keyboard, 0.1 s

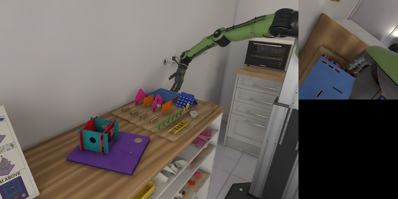R 162 477 1382, -58 34 -74, 21 94 27, 89, tips 15 -5 124, 21 99 126, 4 99 125, -12 99 122. Base. Camera 1439, 1 39 92, 100 -3 0

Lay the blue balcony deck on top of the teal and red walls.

> a1 f2 x1
